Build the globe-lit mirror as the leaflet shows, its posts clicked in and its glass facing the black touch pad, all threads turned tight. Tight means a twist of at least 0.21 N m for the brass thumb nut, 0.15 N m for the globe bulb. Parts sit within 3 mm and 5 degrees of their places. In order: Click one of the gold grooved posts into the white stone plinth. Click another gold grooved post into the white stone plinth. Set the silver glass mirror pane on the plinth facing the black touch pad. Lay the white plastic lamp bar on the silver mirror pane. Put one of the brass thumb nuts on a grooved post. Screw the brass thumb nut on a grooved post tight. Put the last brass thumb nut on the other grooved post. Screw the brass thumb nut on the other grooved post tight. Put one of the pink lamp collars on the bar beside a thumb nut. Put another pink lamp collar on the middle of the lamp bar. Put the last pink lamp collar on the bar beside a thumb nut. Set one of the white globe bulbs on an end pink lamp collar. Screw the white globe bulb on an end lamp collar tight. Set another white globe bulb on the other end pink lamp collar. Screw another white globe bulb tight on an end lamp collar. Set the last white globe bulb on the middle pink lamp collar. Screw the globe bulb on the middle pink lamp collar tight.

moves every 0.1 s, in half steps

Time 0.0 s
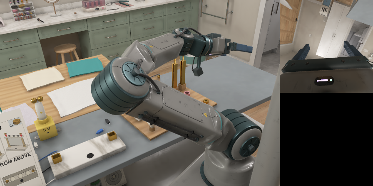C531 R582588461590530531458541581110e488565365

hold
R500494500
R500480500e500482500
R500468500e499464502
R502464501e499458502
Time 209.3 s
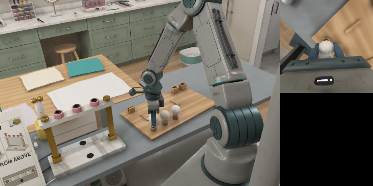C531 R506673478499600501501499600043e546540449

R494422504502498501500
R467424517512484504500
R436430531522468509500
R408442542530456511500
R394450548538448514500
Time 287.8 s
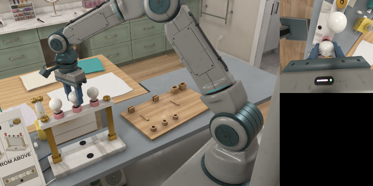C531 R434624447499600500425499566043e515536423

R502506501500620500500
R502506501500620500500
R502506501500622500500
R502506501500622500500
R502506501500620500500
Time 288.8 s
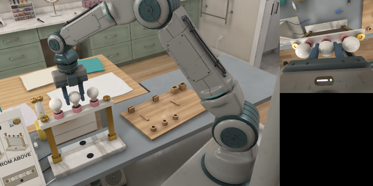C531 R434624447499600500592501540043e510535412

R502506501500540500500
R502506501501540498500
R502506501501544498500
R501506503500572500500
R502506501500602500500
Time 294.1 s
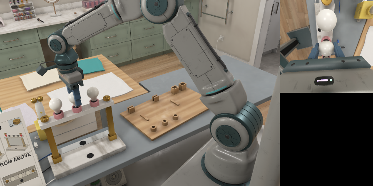C531 R434624447499600500446500584043e514536422

R502506501500538500500
R500506500500540500500
R500506500500546500500
R502506501500572500500
R502506501501602498500
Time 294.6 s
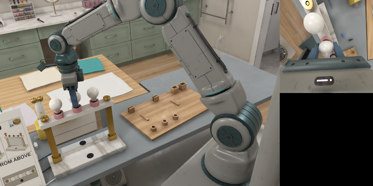C531 R434624447499600500489500599043e513536419

R502506501501616498500
R502506501501614498500
R501506503500588500500
R501506503500558500500
R502504501501542498500
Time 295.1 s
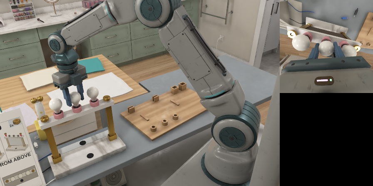C531 R434625447499600499566501575043e510535414

R502504501501540498500
R502504501501540498500
R502504501501540498500
R502504501500540500500
R502504501501540498500
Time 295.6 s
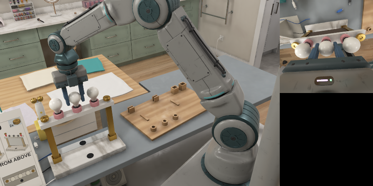C531 R434625447499600499591501542043e509535412

R502504501501538498500
R502504501500538500500
R502504501500540500500
R502504501501546498500
R502504501501572498500
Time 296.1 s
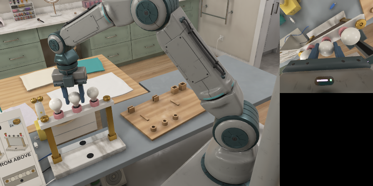C531 R434625447499600499600501505043e508536409

R502506501500602500500
R502504501500616500500
R504504502501620498500
R504504502501620498500
R504504502501620498500
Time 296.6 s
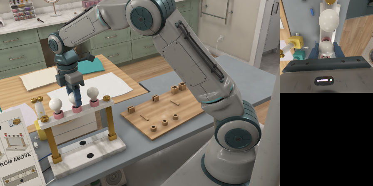C531 R434625447499600500555501417043e505536403

R504504502500622500500
R504504502500614500500
R504504502500570500500
R504504502501526498500
hold
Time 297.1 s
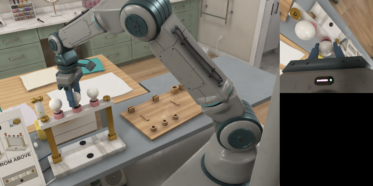C531 R434625447498600500482500402043e503537398

hold
R500500500500500500500
hold
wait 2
R502502501500448500510
R504504502500400500509
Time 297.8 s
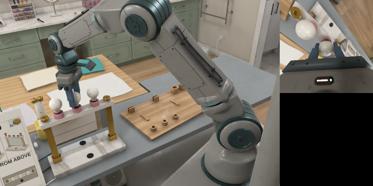C531 R434625447498600500496500400052e503537399

R504502502500382500500
R500500500500380500500
R498498499500378500500
R500500500500380500500
R502500501498380499500
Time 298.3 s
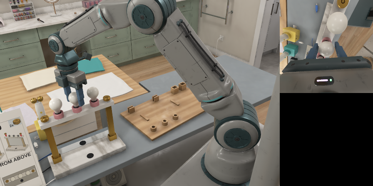C531 R434625447499600500582501442052e507536406

R502500501498380499500
R500498500500380500500
R500498500500380500500
R500498500500380500500
R500500500500380500500
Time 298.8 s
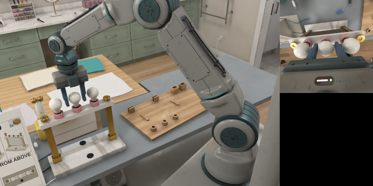C531 R434625447499600500582501557052e510535413

R500500500500380500500
R500500500498382499500
R500500500498382499500
R500500500500380500500
R500498500500380500500
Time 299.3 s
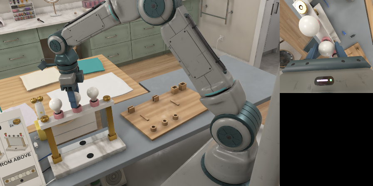C531 R434625447499600500485500599052e513536419

R500498500500380500500
R499500502500380500500
R500500500500380500500
R500500500500380500500
R500500500500380500500
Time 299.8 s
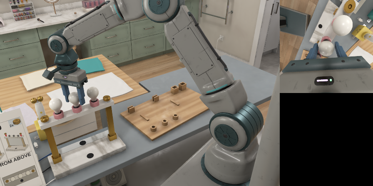C531 R434625447499600500405499530052e515537426

R500500500498380499500
R500500500498396499487
R500498500500480500500
R500500500502568501500
R501500498502612501500
